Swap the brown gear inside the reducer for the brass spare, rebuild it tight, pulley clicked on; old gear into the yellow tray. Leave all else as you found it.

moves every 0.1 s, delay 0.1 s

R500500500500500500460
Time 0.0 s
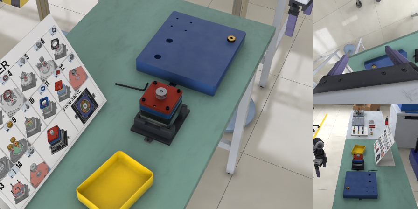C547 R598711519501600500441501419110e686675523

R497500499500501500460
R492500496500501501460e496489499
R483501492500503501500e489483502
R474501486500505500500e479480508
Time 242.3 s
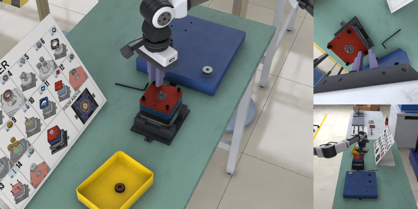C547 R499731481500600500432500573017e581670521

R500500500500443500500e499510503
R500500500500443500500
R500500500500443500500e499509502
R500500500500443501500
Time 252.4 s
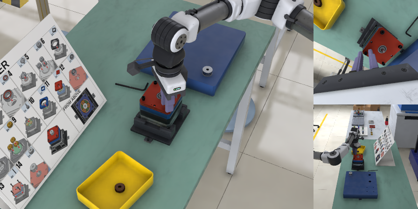C547 R506730457500600500464500593017e572688518

hold
hold
hold
hold
R500500500500522500500e502495501
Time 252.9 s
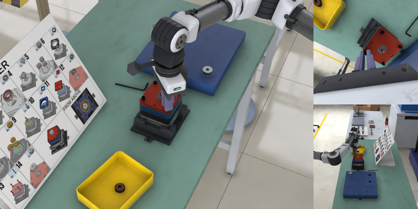C547 R506730457500600500465500594008e572688518

R500500500500543500500
R500500500500553500500
R500500500500554500500e501493500
R500500500500555499500
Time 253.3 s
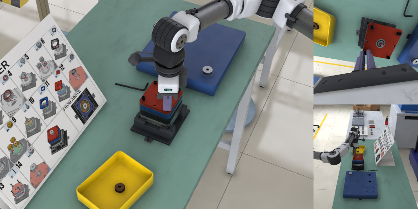C547 R506730458500600500522500598007e573686519

R500500500500554499500e501493500
R500500500500554500500
R500500500500554500500e502491500
R500500500500555500500
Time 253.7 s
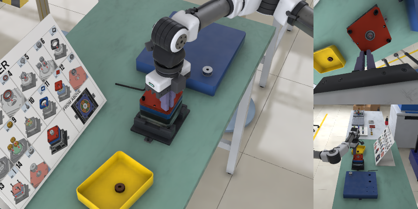C547 R507730458500600500578500562007e573684519

R500500499500555499500e502492500
R500500499499554499500
R500500499499554500500e502492500
R500500499500554500500
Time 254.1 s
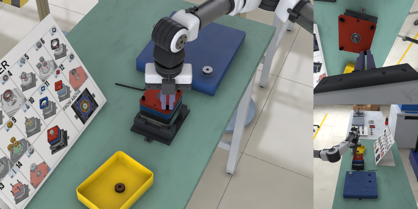C547 R507730458500600500599500489007e574681518

R500500499500554500500e501489498
R499500499500554500500
R499500499499555500500e502490499
R499500499499555500500
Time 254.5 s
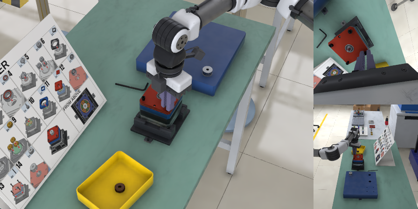C547 R507731458500600501555500417007e575676518

R499500499499554500500e502489498
R499500499500554500500
R499500499499554500500e503487498
R499500499499554500500
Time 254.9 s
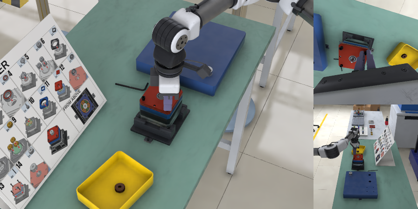C547 R507731458500600501480501402007e575671517

R499500500499554500500
R499500500500555500500e502489497
R499500500500555500500e500498499
R499500500499554500500
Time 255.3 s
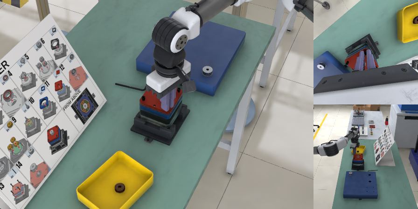C547 R507731458500600500423500436007e576668516

R499500500499554500500
R499500500500554500500
R499500500500552500510e501487495
R499500500500541500500
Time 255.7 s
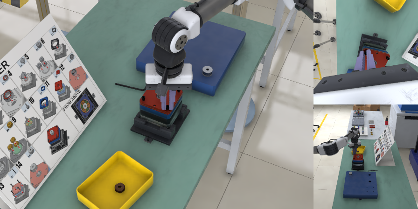C547 R507731458500600500402500518007e577666516

R499500500500527500500
R499500500500513500500
R500500500
hold
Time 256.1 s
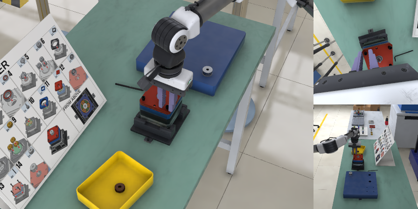C547 R506731458500600500413500549017e577664515

hold
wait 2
R500500500500478500500e499504501
R500500500500455500500
R500500500500444500500e497514504
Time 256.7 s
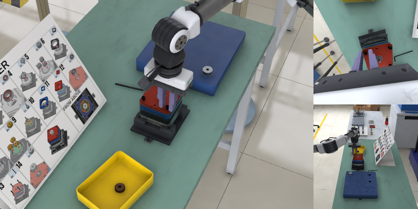C547 R507731458500600500405500531017e576666516

R500500500500444500500
R500500500500444501500e498512503
R501501500500444500500
R500500500501443500500e498510502
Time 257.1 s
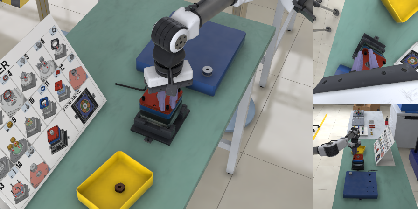C547 R506731458500600500412500453017e576672517

R500500500500443500500
R500500500500444501500e498510502
R500501500500444500500
R500500500501444500500e498509501
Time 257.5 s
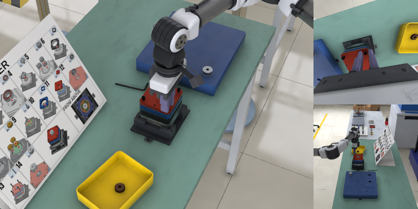C547 R507731458500600500473500404017e575676518

R500500500500443500500
R500500500500443501500e499508501
R500501500500444501500
R500500500500444501500e498508500
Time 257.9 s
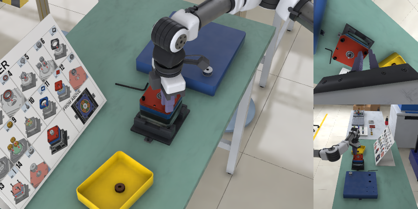C547 R506731458500600500551500414017e574680518

R500500500500444500500
R500500501501444500500e499505500
R500500500501443501500
R500500500500443501500e499505500
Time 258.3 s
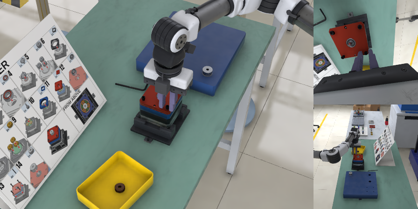C547 R506731458500600500595500468017e573683518

R500500500500444500500
R500500500500444500500e499505500
R500500500500443501500
R500500500500443501500e499505500
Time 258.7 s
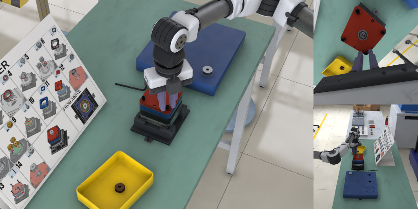C547 R506731457500600500589500546017e573686518

R501500500500444500500
R500500500501444500500e498505499
R500501500500444501500
R500500500500443501500e500502500
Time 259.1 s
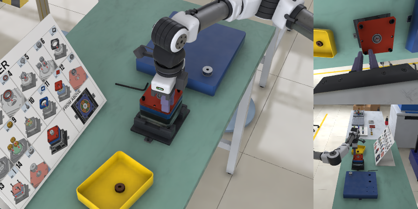C547 R507731458500600500528500596017e572688518

R500500500500446500482
R500499500500458500500
R500500499500477500500
R500501500500510500500e501499501
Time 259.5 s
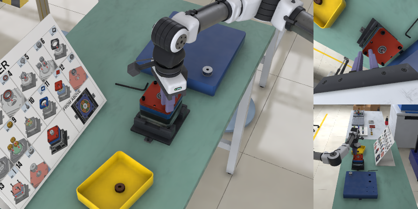C547 R507730457500600500453500588009e572690518

R500501500500539500500
R500501500500554500500e502493501
R500501500500557500500
R500501500500557499500
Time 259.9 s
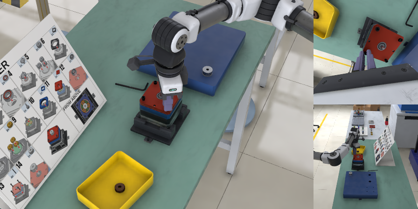C547 R507730458500600500505500600008e572688518

R500501500500557499500e501494500
R500501500500557500500
R500501500500557500500
R500501500499557500500e502493501
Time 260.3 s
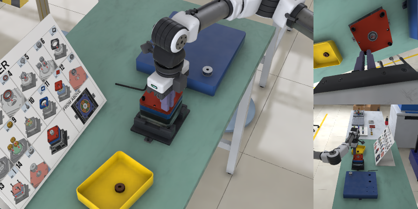C547 R507730458500600500569500572008e573686518

R500501500499557499500
R500501500500557499500
R500500500500557500500e501495500
R500500500500558500500e502491500
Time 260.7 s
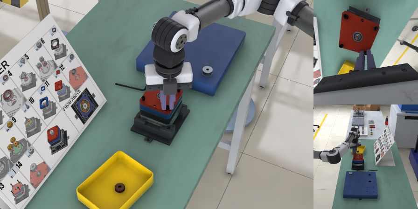C547 R507731458500600500600500499008e573684518

R500500500500558500500
R500500500500557500500e501491499
R500500500499557499500
R500500500499557499500e502489499
